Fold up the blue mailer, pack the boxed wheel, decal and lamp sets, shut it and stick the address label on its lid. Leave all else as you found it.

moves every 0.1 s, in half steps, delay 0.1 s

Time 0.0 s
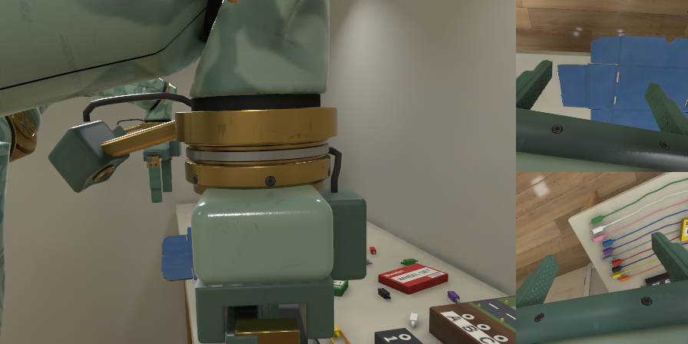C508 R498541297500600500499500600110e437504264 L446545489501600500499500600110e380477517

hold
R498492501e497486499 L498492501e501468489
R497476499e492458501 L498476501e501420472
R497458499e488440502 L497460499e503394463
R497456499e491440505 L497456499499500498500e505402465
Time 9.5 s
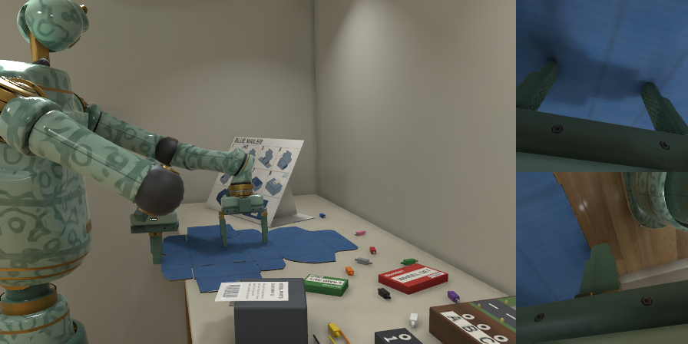C508 R434592517500600500400500491000e453534448 L488589543505598480598500520100e428530598

R509496503 L497514499
R509494503503500497500
R511492503511498496500
R511488503520496496500
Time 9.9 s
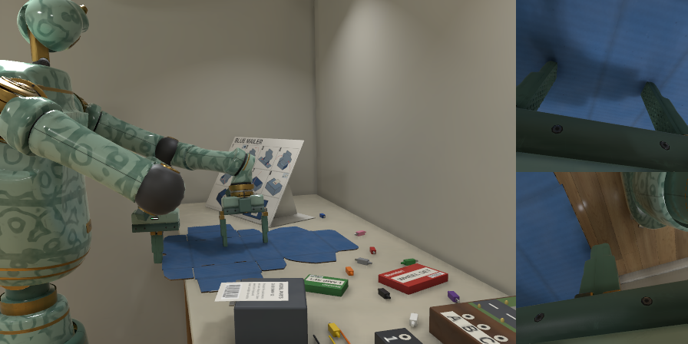C508 R435592517499600500400499491000e454534447 L488589543505598480598500520100e428530598

R513484502525492492500
R513482502526486489500
R515482501522484484500
R517480501518484479500
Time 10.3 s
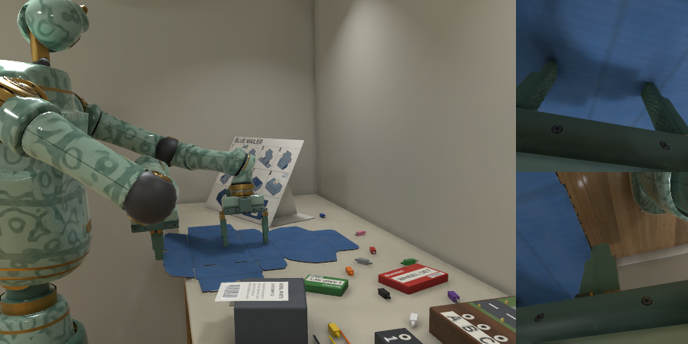C508 R436589517502599516401505484000e451536438 L489589543505598480598499521100e429530598

R518478503513486477500
R518476503509488476500
R520474504507494477500
R523474505507498477500
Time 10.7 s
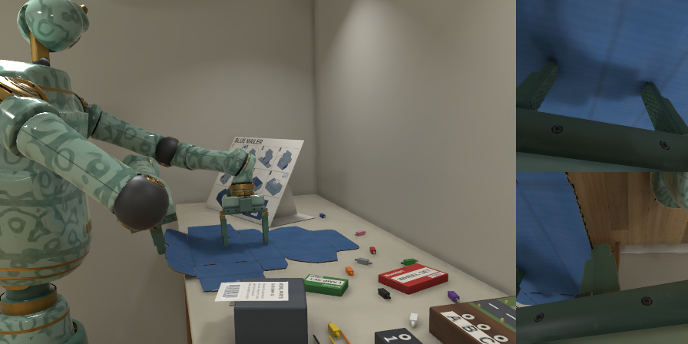C508 R438585517515595527406522474000e449537433 L489589543504598480598500521099e429530598

R529474505505502482500
R536476507501504491500
R552480512498510501500
R568490515496514506500
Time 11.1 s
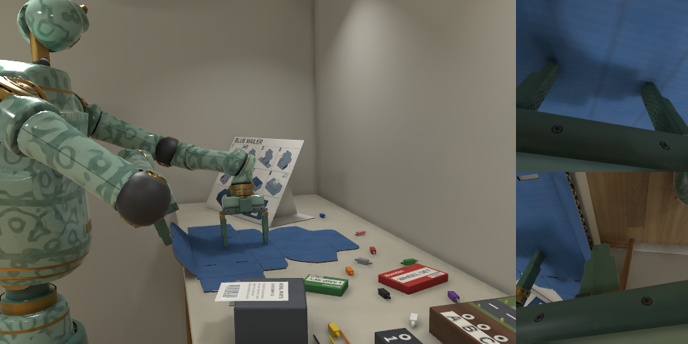C508 R442580518525592529409533475000e450535434 L489589543505598480598500521099e429530598

R573502516496510508500
R570512515499502504500
R561524512
R549532509
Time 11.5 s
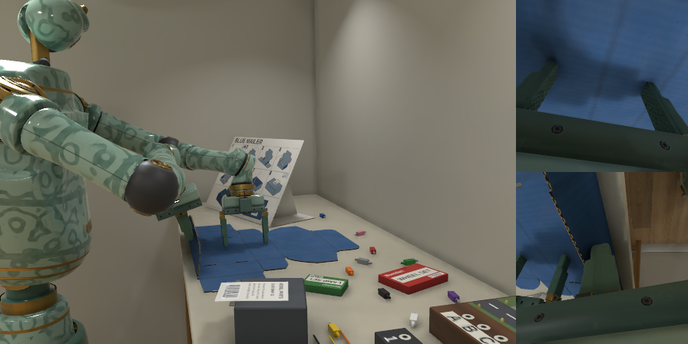C508 R457579522522594526406527481000e453531436 L489589543505598480598500521099e429530598

R533530506
R520522502
R515516499
R508512498498502501500
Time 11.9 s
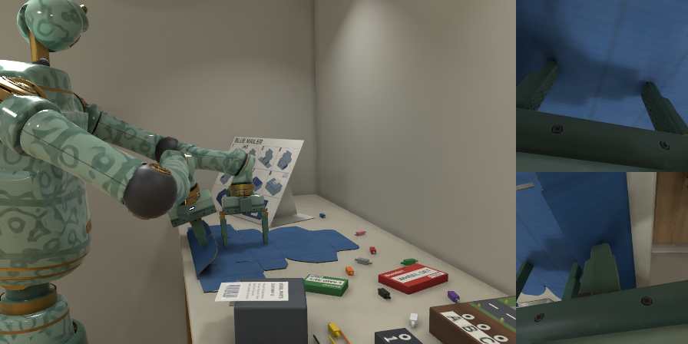C508 R463583523522594527406527480000e452533436 L489589543505598480598499521099e429530598

R479492482497502503500
R446474463493502504500
R424480443489502510500
R423496426483502514500e494490464
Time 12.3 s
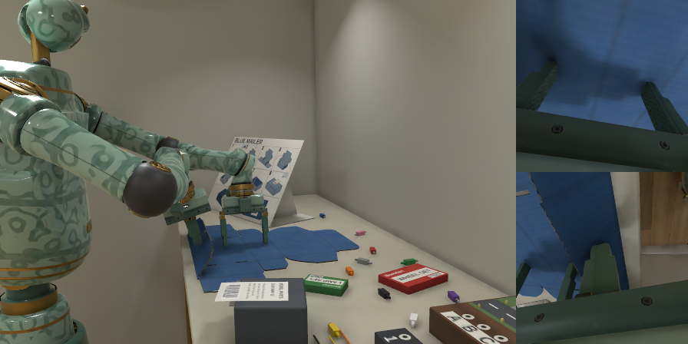C508 R458581519520595524405525481000e453531434 L488589543505598480598500521100e428530598

R453516408480502517500
R488530392477502520500
R514536388475502521500
R535534400479502520500
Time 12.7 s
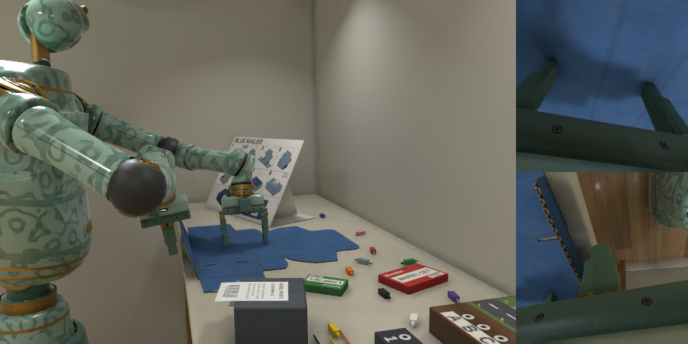C508 R447583500509599511403511480000e449528422 L488589543505598480598500521100e429530598

R558524445490500514500
R576514494501500508500
R580506531506500511500
R572500552508502516500
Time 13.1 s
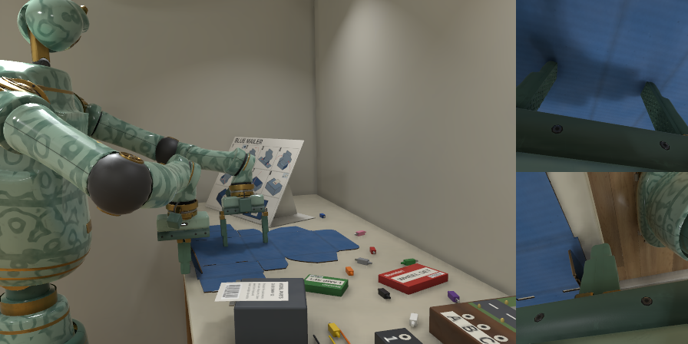C508 R459588488498600504402499480000e447526416 L488589543505598480598500521100e428530598

R550498570505502522500
R528500579500500525500
R500498584499500528500
R477498583499502530500
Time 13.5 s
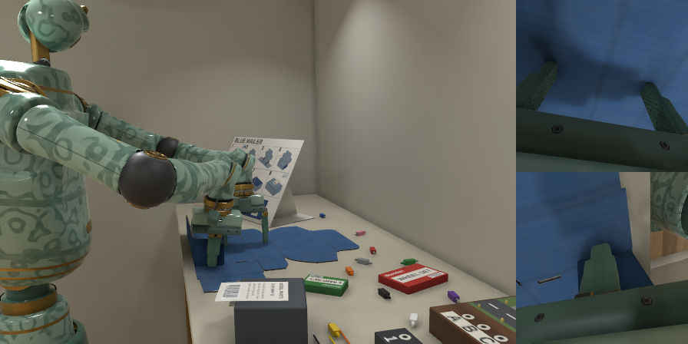C508 R470589502482598507403483480000e454526432 L488589543505598480598500521100e428530598

R456500565499502523500
R444500542501502515500
R462500519
R493500504502500499500
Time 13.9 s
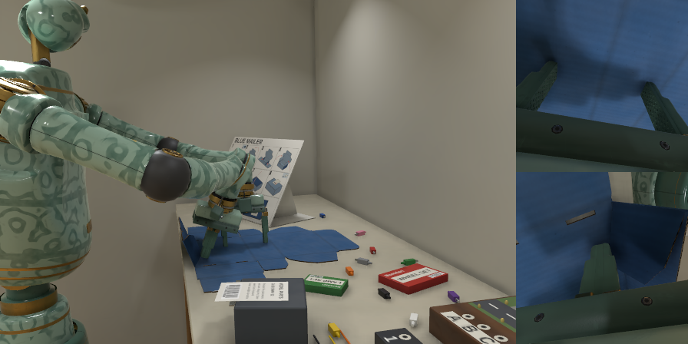C508 R462588516465593507408466481000e457528445 L488589543505598480598500521100e429530598

R538496500510502486500
R580490495518504471500
R608484475511500463500
R622478454498498461500
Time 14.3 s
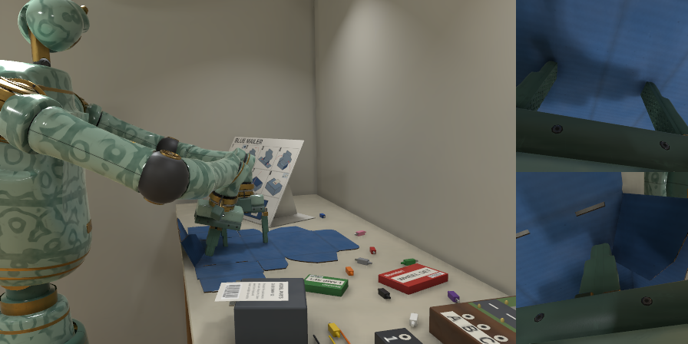C508 R469587516475596514405477481000e456528442 L488589543505598480598500521100e428530598

R619480433489500472500
R610484418486500482500
R605488409483500487500
R593490412484500489500
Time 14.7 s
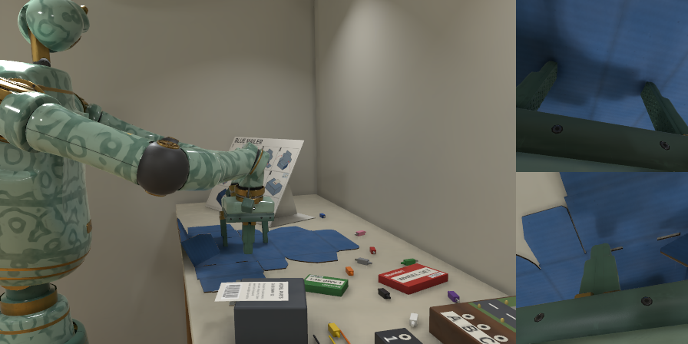C508 R494583503495600508402496480000e457523438 L488589543505598480598500521100e428530598

R558492445
R520496479497500497500
hold
R501500497497500499500
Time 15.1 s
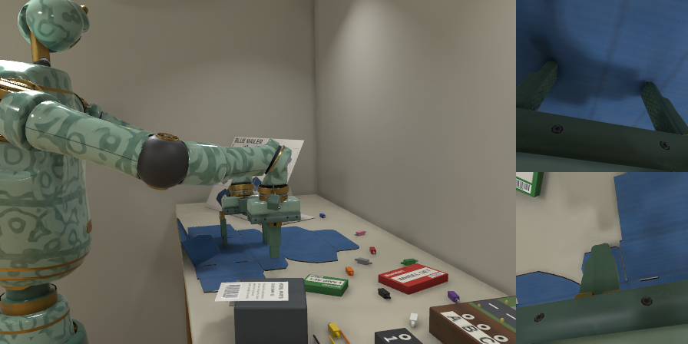C508 R506582490499600501402499480000e458520437 L488589543505598480598500521100e428530598

hold
R501502502
R503516503
R504530505500498500500 L497514499
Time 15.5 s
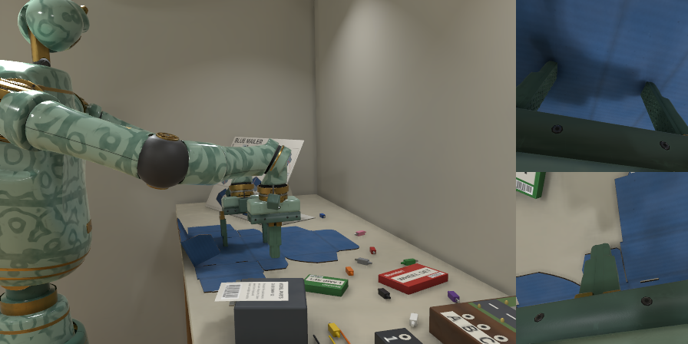C508 R506582490500600500402500480000e458520437 L488589543505598480598500521100e429530598

R504536505499498498500
R506536504
R505532503 L499514498
R501526502
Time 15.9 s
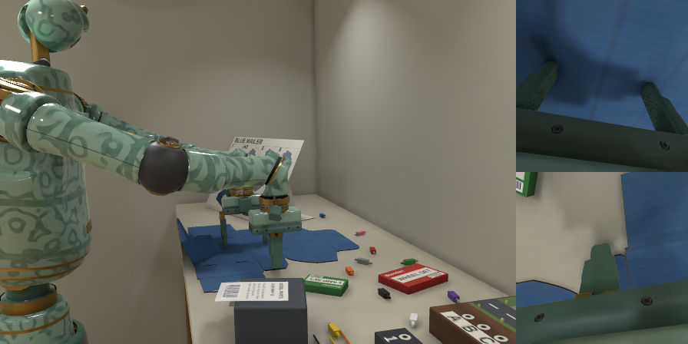C508 R507589491500600500402500480000e457524440 L488590543505598480598500521100e429530598

R500516500
R500512500
hold
hold
R499508509
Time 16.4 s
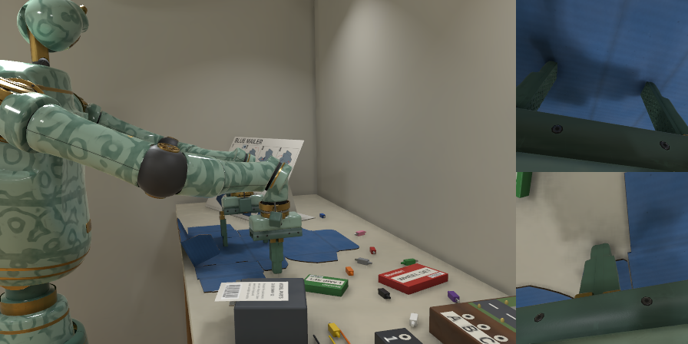C508 R507591491501600500402501480000e457525441 L488590543505598480598500521100e429530597

R497504516
R495502518
R498502513
hold
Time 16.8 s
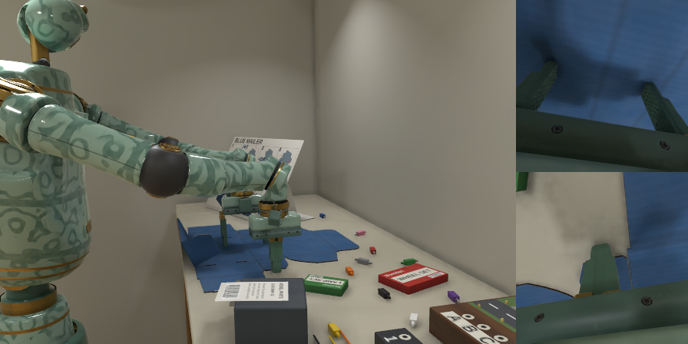C508 R507591493501600499402501480000e457525442 L488590543504598480598500521100e429530598

R499500511
R499494511
R497486511
R498478513
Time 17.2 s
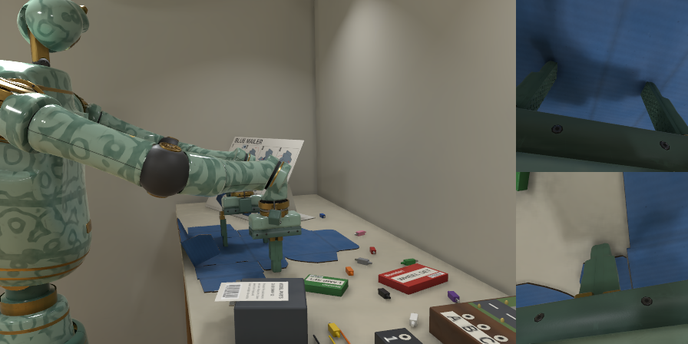C508 R507591493501600498402500480000e457525442 L488590543504598480598500521100e429530598

R497474516
R496470520
R495468523
R495468529
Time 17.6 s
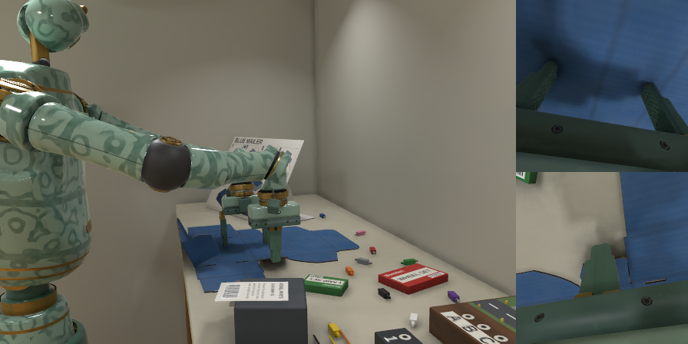C508 R507585494501600498402501480000e458522442 L488590543504598480598500521100e429530598

R494470532
R492474534511498503500
R492480539521498506500
R490492545525500506500
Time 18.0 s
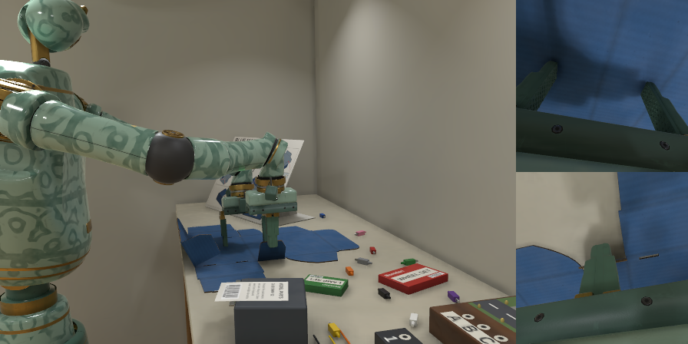C508 R505578501500600504402501479000e460519444 L488590543505598480598500521100e429530598

R487502557525500506500
R488512559516500503500
R490518554
R491526549
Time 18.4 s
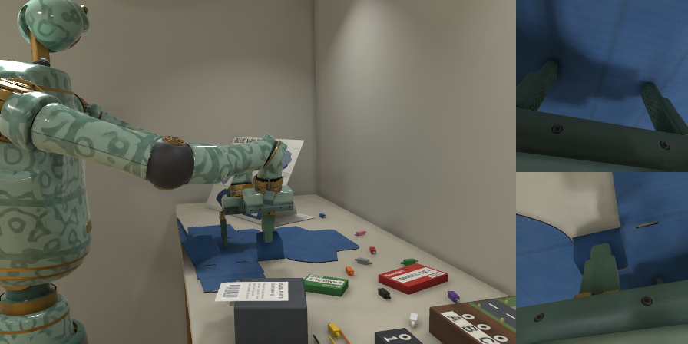C508 R503579513497598518402501479000e459522446 L489590543505598480598500521100e429530598

R491534543
R494540532491500499500
R497540522484500497500
R497526511489500497500
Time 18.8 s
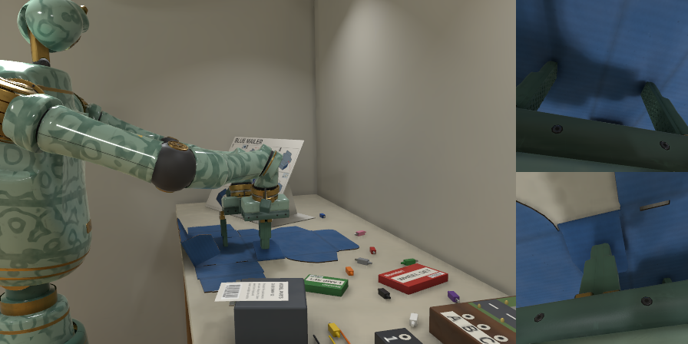C508 R501587521497599513402500479000e458525456 L489590543505598480598500521100e429530598

hold
R495496497
R486488496502500499500
R467488496504500501500
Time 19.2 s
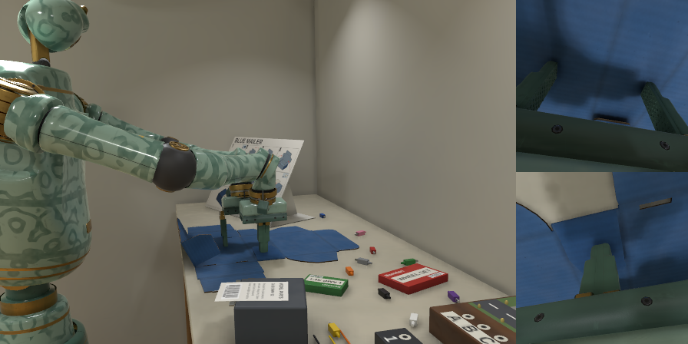C508 R500588522498599510402500479000e458525460 L489590543505598480598500521100e429530598

R449494493505500503500
R444494495507500502500
R450490502509500503500
R480490521510500505500
